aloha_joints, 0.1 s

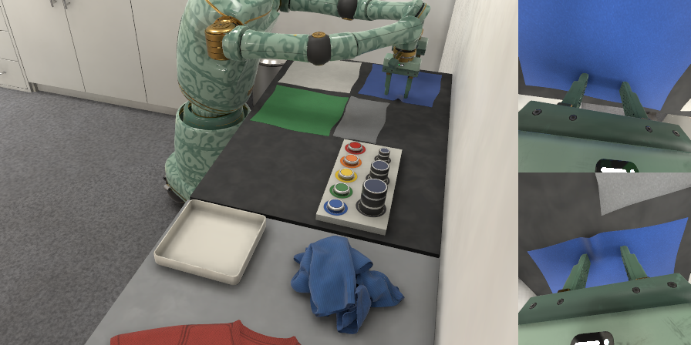R joints 118 7 -88 48 -129 117 -86, 714 -90 793, 0 -2 -100, -100 5 0, 52. L joints 110 3 -65 43 115 -130 -9, 722 90 793, 0 1 -100, -100 5 0, 54. Torso joints 82. Base. Camera 760 -1578 1553, -27 75 -61, 94 33 0
[1.918, 0.060, -1.131, 0.756, 2.016, -2.278, -0.163, 0.49, 2.059, 0.128, -1.528, 0.838, -2.254, 2.048, -1.500, 0.47, 0.082, 0.000, 0.000, 0.000]

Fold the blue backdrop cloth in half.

[1.916, 0.060, -1.130, 0.755, 2.013, -2.275, -0.166, 0.40, 2.056, 0.131, -1.528, 0.845, -2.255, 2.045, -1.494, 0.38, 0.081, 0.000, 0.000, 0.000]
